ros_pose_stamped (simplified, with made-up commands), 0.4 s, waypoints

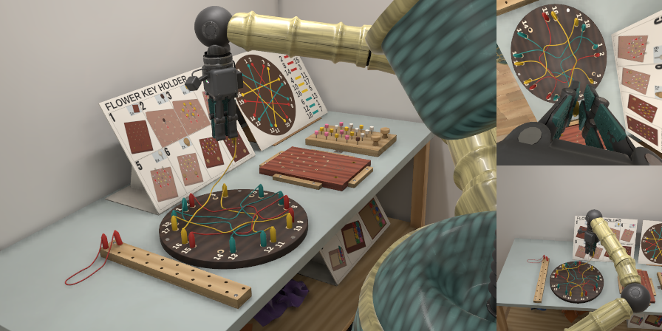R 747 -483 205, -1 0 -100, 85 -53 -1, 11. Camera -7 452 618, 55 -74 -39, -82 -57 -6
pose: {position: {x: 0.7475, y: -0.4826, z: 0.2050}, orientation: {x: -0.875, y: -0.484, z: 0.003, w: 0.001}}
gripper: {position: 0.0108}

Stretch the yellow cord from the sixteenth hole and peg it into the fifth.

pose: {position: {x: 0.7399, y: -0.5232, z: 0.1263}, orientation: {x: -0.885, y: -0.465, z: 0.006, w: 0.000}}
gripper: {position: 0.0000}
